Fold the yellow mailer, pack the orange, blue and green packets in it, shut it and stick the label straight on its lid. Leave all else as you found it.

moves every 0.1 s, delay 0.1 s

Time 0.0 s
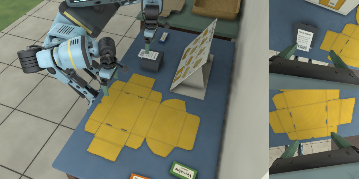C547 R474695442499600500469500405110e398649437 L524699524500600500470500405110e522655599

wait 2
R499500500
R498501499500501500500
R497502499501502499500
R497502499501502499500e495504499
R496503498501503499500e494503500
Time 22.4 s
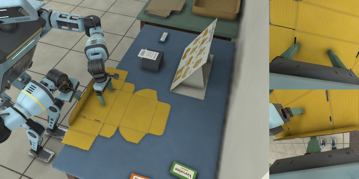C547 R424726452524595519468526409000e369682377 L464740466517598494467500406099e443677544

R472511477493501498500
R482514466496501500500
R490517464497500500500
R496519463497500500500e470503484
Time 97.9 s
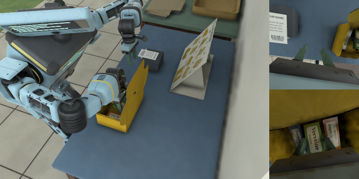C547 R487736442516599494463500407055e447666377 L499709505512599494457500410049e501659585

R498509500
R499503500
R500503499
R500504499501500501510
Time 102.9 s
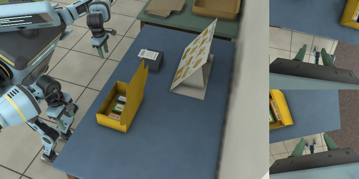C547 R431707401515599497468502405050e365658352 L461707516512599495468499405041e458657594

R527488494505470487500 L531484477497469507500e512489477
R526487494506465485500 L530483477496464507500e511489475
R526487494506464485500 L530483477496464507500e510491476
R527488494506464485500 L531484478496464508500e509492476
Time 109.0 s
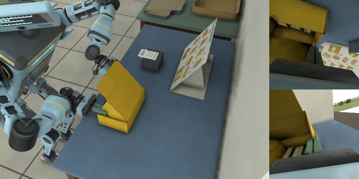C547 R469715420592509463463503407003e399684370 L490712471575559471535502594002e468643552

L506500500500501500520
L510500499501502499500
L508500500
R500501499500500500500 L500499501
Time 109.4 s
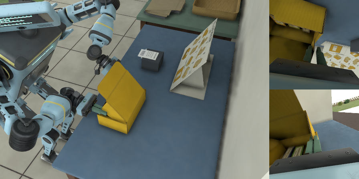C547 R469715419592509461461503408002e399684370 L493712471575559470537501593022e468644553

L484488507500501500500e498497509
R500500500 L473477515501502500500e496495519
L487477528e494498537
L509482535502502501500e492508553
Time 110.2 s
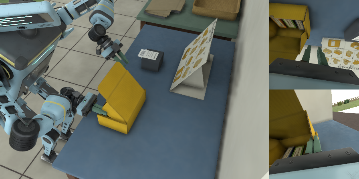C547 R469715419592510461461502408002e399684370 L492696485560571463560491579022e460641581

L510477498514523508500e494492506
L509477496514524508500e503502495
L508477491515525509500e512511485
L506478487517527509500e518514471
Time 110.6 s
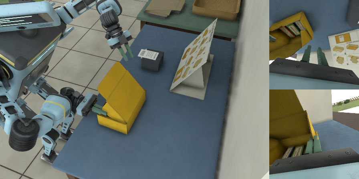C547 R469715419592510461461502408002e399684370 L496685483536585462586486550022e461641579

L503480480519530510500e519507453
L499482473520532511540
L493490469520533511540
L489498468520533511540
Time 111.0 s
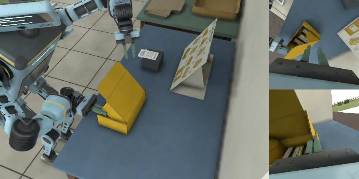C547 R469715419592510461461502408002e399684370 L496678472505598479600495501039e467641554

L488505468520532511536
L487508469518529510500
L486509470511518506500
L487507472
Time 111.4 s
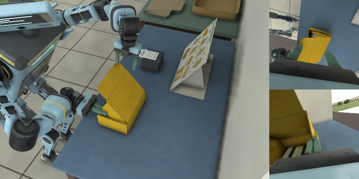C547 R469715419592510461461502408002e399684370 L490680458487599505591514462075e463643523

L493505484
hold
L501500499
hold
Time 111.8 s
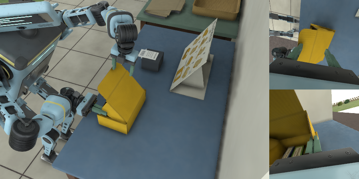C547 R469715419592510461461502408002e399684370 L488682454487599505591514462075e462643519

hold
L500508497500501500500
L500517495500503500500
L495521498
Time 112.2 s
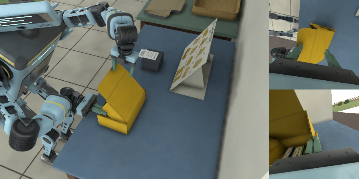C547 R469715419592509461461502408002e399684370 L488685453487599506591514460075e463645518

L490520502
L492522503
L495525502500500500506
L500527500500500502500
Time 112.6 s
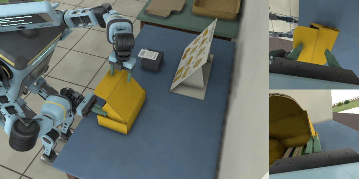C547 R469715419592509461461502408002e399684370 L484694454487599506590515460080e465649522

L504526499501500502489
L505521498498500494500e503503508
L505515498493500485481
L505510499491500482500
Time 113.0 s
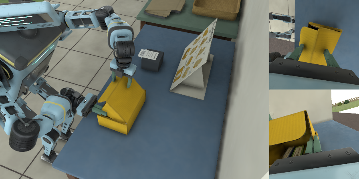C547 R469715419592509461460502408002e399684370 L486701453495600502591506459059e467650525

L506508498492500482490
L507507497493499484490
L506505498494500486495
L504504499496500492500
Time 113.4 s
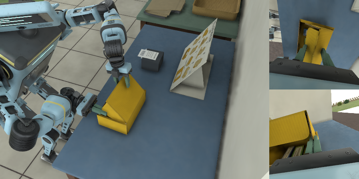C547 R469715419591510461460502408002e399684370 L488703452519598492589479460046e468648533

R500500500500500499520
R502500496500501499500
R503500492499502500500
R502500493
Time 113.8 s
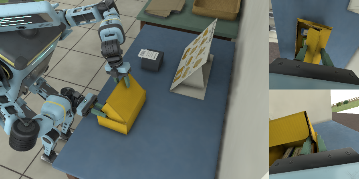C547 R470715417591509459459501409022e399684370 L488704452521597490589477460046e468648533

R498500499500501500500
R482500508
R467498512501502501500e502505502 L501502500500500499500
R470495491505510508500e496499496 L501503500499500498500
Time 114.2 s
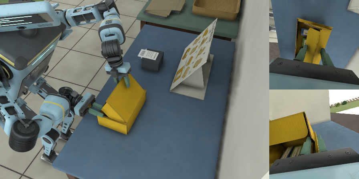C547 R462714419590510457457502410022e399685370 L488704452521597491589477460046e468648533

R482492467509518516500e488493488 L500505501498500496500
R494491458511522520500e489490489 L498508502497500493500
R501491462511521519500e494489494 L496510502496500490503
R503493477507514512500 L496513503495500489500
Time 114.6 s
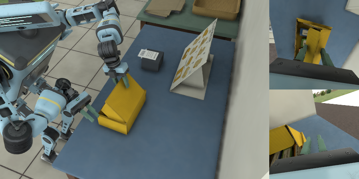C547 R458710404568539438433499426022e394681366 L487706452531594486586466462049e468647537

L495515504495500488500
R500500499 L493516504496500490500
L493515504496500493506
L494513503498500496500e500500501
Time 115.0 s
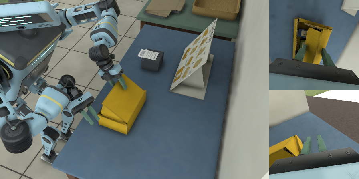C547 R458710402564542435429498429022e394681366 L484712454545587479579451465057e469648540

L495511503500500499509
L493511504503500505500
L492510504505499512508
L491510505509499519500
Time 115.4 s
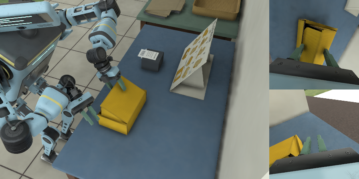C547 R458710402564542435429498429022e394681366 L481715455539590482582457464075e469648539

L491510505511500523500
L493510504510500522500
L496511502508500519500
L497512501506500514500
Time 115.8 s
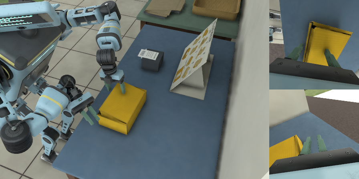C547 R458710402564542435429498429022e395681366 L478719457510599496591489460075e470654535

L499511501504500510500
L499507501503500506500
hold
hold
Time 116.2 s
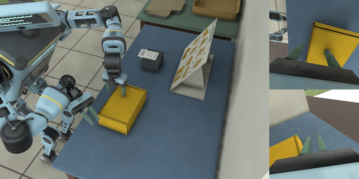C547 R459710402564542435429498429022e395681366 L478722457501600500591499459075e470657533

L500482500
L500465500
L500471500
R500500500
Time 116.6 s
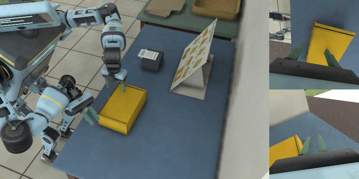C547 R458710402564542435429498429022e395681366 L478712457500600500591499459075e469652533

hold
L500500500
hold
B497505505
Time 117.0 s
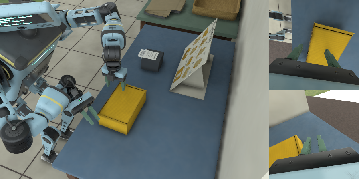C547 R459710402564542435429498429022e395681366 L478712457500600500591500459075e469652533

B492512513
B486520521
B481526526
B478529530
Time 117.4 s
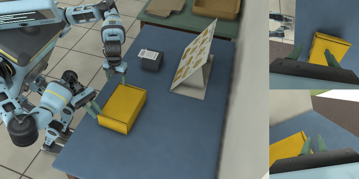C547 R462710418567542439434498425022e400681378 L478712474500600500594500465075e465652549

B478528530
B481526528
B485521522
B490514515
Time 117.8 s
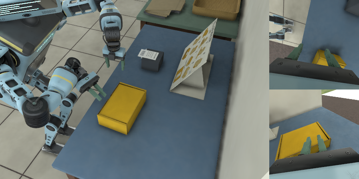C547 R464710442572542445440498420022e406681397 L475712499500600500596500473075e456652573

B495506507
hold
hold
hold
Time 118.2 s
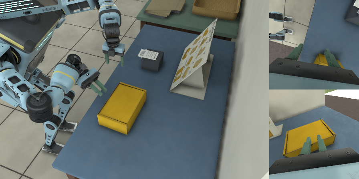C547 R464710444573542446441498419022e406681399 L474712502500600500597500474075e454652576

hold
hold
hold
hold
R501496480503499504520 L509498515497501497460
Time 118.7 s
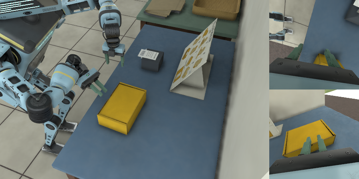C547 R464710445573542446441498419022e406681399 L475712502500600500597500474075e454652576

R502493461506498509500 L518496531494503493460
R501491454509497516500e458482464 L521495537488507486464
R501491454512496522500e458479468 L521496536482510479500
R501490455515495523500e461482475 L521496536479511477500
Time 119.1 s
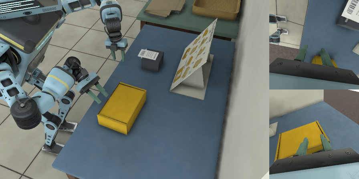C547 R465707428565560453444496417042e390674385 L482710514516598486593480468031e452654601

R501491456516495523500e469486483 L520495535479512477500
R502491455515495524500 L520495534479512477500
R502492455515495524500 L520496534479511477500
R501492458514495523500 L519496534480510478500
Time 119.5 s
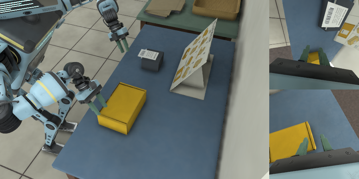C547 R466703408540588474452496412042e381669380 L491708530542577452572439466030e438665631

R501492461513495521500 L518496532481510479500
R501494470509496515500 L514497524485508484500
R500497482505498507500 L509498514491504490500
R500499488502499503500 L505499508494503494500e493500505
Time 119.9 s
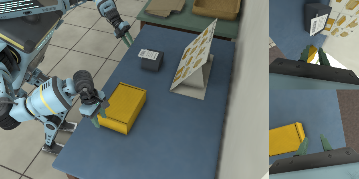C547 R466700393516598492458499409042e385667382 L497707542552549430548415477030e425672644

R500499489500500502500 L504499507495503495500e493497506
R500498490500500502500 L505499508495502495500
R500498490501500502500 L504500508495502496500
R501497490501500502500 L504498508495502495500
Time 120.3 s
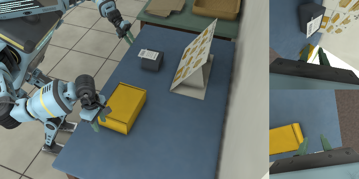C547 R466699389513599494459500409042e386666383 L499706545553539424540410482030e423672646

R501498490501500502500 L505499507496503495500
R501499491501499502500 L506500508496502495500
R500499494 L507500511496502495500
L509499515497502496500
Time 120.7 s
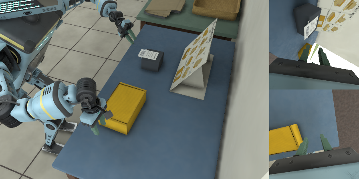C547 R467698384510599496460500408042e387666384 L502706549553530420533406487030e420678648

L509498517497502496500
L509497517497501496500
R500501499 L507498513497501497500
hold
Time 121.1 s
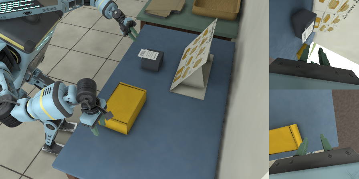C547 R466698384510599496460500408042e387666384 L506705556552523418527404490030e417685649

L501500501
R500500500
L500500500
L500507499500500498500
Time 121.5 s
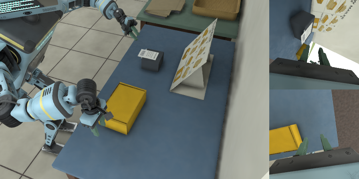C547 R466698384510599496460500408042e387666384 L506705557552522417526404491030e417685649

L502520498498500495500
L503530496497501492500
L507533490497501491500
L511531484496501490500
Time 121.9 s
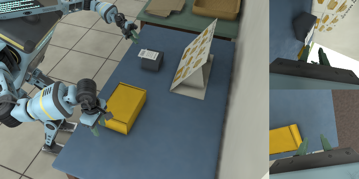C547 R467698384510599496460500408042e387666384 L507714555553515416517402493030e417699645

L512520483497500493500e503543476
L510508485e505523483
L509499486e509510487
L508499486e509506489
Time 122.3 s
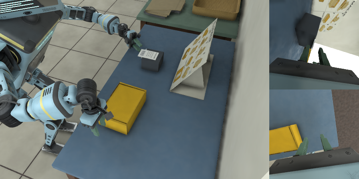C547 R467698384510599496460500408042e387666384 L512721548553508416510401496030e419712636

L505500492e506503493
L502500497e502501497
hold
L500500500500500500470
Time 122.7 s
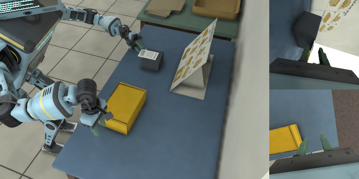C547 R467698384510599496460500408042e387666384 L514721545553508416510401496030e421712634

hold
hold
hold
hold
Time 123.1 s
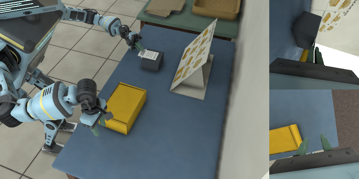C547 R467698384510599496460500408042e387666384 L514721545553508416510401496000e421712634

hold
hold
L500497500501500502500
L500493500501500503500
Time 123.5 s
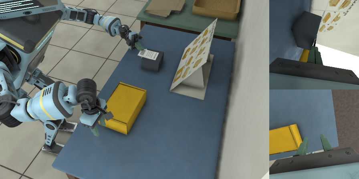C547 R467698384510599496460500408042e387666384 L514721545553509416510401496000e421711635

L500487500501500503500e504487505
L499481501501500503500e504485506
L499471501e506478508
L500465500e506476508
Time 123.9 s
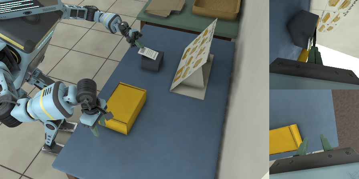C547 R467698384510599496460500408042e387666384 L514714545553512416514401495000e423704638

L500475500500500499500e504483505
L500491500
hold
hold
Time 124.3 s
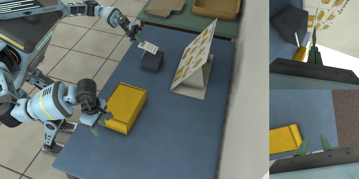C547 R466698384510599496460500408042e387666384 L514706546553512416514401495000e424699639

hold
hold
L500500499
hold
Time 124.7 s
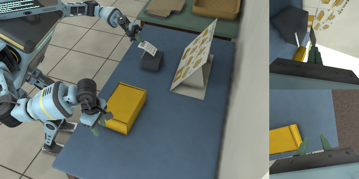C547 R467698384510599496460500408042e387666384 L514706545553512416514401495000e424699639

hold
hold
L493500482
L487500464
